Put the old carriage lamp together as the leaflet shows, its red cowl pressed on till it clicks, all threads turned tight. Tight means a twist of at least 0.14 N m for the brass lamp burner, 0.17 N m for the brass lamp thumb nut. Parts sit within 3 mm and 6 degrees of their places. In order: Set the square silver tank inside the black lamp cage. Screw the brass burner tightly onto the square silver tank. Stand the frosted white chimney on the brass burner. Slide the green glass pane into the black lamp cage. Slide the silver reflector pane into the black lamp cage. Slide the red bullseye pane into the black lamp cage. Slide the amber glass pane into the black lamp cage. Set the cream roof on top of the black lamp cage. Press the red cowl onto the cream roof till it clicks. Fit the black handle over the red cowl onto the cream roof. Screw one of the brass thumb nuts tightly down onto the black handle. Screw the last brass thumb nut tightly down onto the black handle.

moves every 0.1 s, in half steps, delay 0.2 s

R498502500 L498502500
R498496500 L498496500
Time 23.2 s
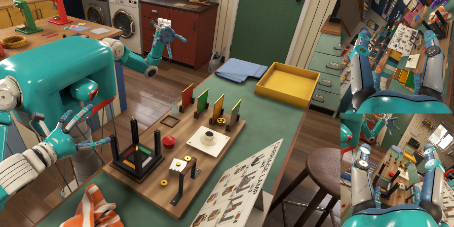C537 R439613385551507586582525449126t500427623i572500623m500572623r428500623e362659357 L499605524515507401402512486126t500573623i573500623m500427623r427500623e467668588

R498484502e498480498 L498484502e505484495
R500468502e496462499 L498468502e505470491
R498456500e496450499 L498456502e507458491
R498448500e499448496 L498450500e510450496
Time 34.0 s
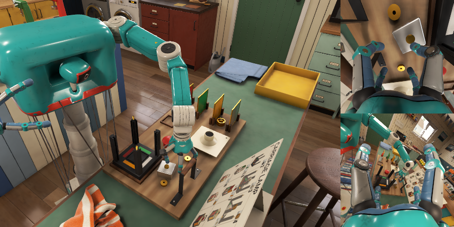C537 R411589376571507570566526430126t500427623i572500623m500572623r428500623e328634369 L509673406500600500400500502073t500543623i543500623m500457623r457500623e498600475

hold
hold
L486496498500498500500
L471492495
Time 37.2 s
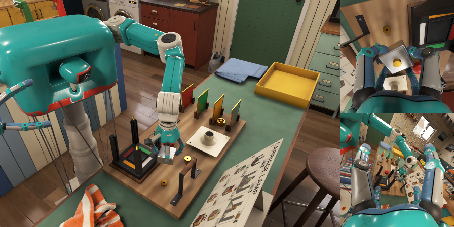C537 R411589376571507570566526430126t500427623i572500623m500572623r428500623e328634369 L497654404500600500400500500055t500534623i535500623m500465623r466500623e499588476

L456416525500512500500e509446521
L437436535500516500500e510454523
L422456543502520500500
L414478546502524500500
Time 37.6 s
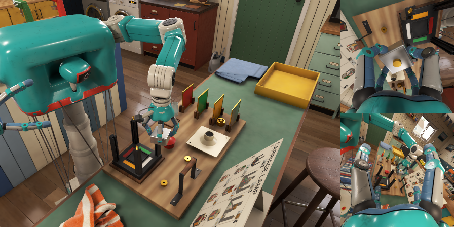C537 R411589376571507570566526430126t500427623i572500623m500572623r428500623e328634369 L488636408500600500400500508055t500534623i535500623m500465623r466500623e501575480

L418514544500522500500
L431548538500518500500
L457578523500510500500
L479594509500504500500
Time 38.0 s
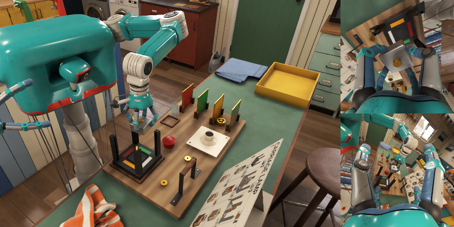C537 R411589376571507570566526430126t500427623i572500623m500572623r428500623e328634369 L471638417500600500403500524055t500534623i535500623m500465623r466500623e502574482

L492598503
L498590502
L500570502
L498548500
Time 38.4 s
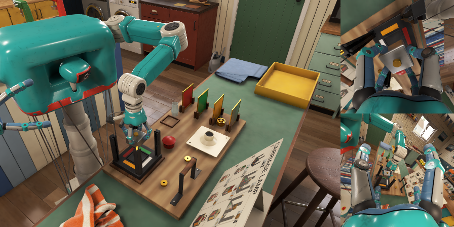C537 R412589376571507570566526430126t500427623i572500623m500572623r428500623e328634369 L468658418500600500404500526055t500534623i535500623m500465623r466500623e502585479

L498524500
hold
L500500502
hold
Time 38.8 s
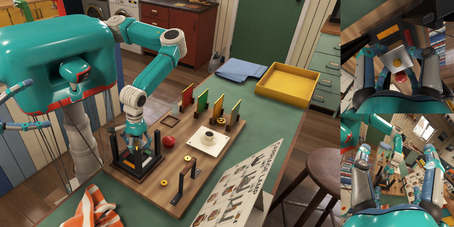C537 R411589376571507570566526430126t500427623i572500623m500572623r428500623e328634369 L468665418500600500404500526055t500534623i535500623m500465623r466500623e501588479

L498502500
L497512496500504502500
L497522494500508502500
L497528494500508502500
